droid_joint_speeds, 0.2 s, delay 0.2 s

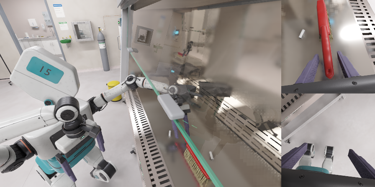R joints 147 18 -114 84 -38 95 -123, 395 -80 148, 0 0 -100, 0 -100 0, 128. L joints -53 137 44 57 -31 65 -50, 651 332 48, 40 -43 -81, -73 -69 0, 56. Torso joints 92. Camera 756 -226 629, -48 72 -49, 84 53 -5

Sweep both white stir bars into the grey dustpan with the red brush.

[0.00, 0.00, 0.00, 0.00, 0.00, 0.00, 0.00, 0.00, 0.00, 0.00, 0.00, 0.00, 0.00, 0.00, 0.00, 0.87, 0.000]
